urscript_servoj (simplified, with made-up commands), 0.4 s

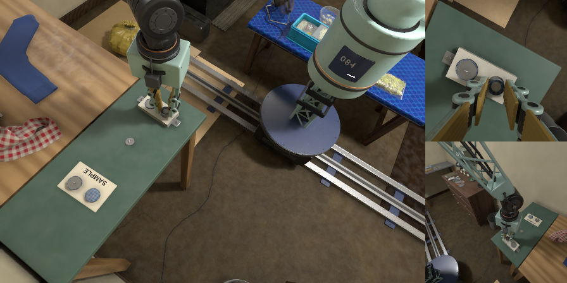R joints 31 49 100 0 32 -50, 720 -411 56, 0 0 -100, -34 94 0, 28. Torso joints 147. Camera 1026 -123 712, -41 -15 -90, -56 82 11
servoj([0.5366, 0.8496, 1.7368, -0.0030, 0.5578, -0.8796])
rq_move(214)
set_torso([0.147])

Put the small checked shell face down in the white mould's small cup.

servoj([0.5365, 0.8686, 1.7359, -0.0032, 0.5401, -0.8795])
rq_move(193)
